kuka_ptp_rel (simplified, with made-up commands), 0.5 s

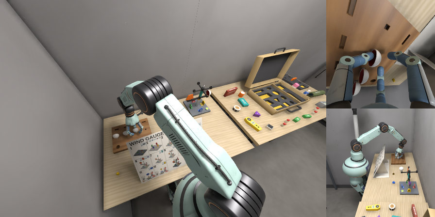R joints -28 55 77 6 60 -159, 441 278 60, -32 -2 -95, -94 -5 32, 38, tips 0 -27 147, 24 14 146, -24 13 146. Torso joints 305. Base. Camera 43 189 771, 60 -17 -78, -27 -96 0

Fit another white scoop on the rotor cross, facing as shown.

GRIP(20.9)
SET_thumb({thumb_x 0.0, thumb_y 6.3, thumb_z 0.0})
SET_index({index_x -3.3, index_y -1.8, index_z 0.0})
SET_middle({middle_x 4.3, middle_y -2.3, middle_z 0.1})
